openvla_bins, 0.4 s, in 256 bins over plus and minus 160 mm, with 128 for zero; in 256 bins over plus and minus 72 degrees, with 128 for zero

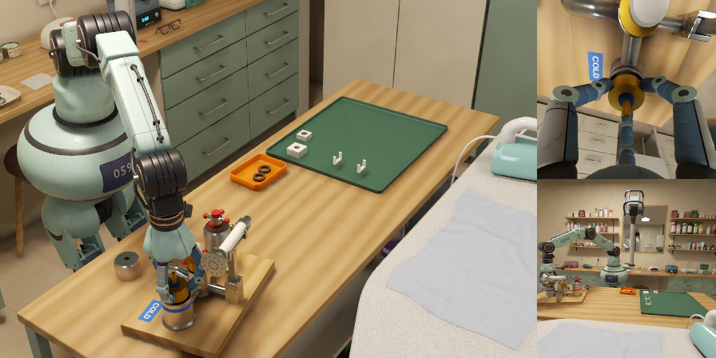R -176 203 1338, 2 84 54, 71 36 -60, 42, tips 0 -29 147, 25 14 146, -24 15 147. Base. Camera 996, -2 -84 -54

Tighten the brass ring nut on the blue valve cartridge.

128 128 128 128 124 125 52 128 118 132 139 134 132 117 137 133 128 128 128
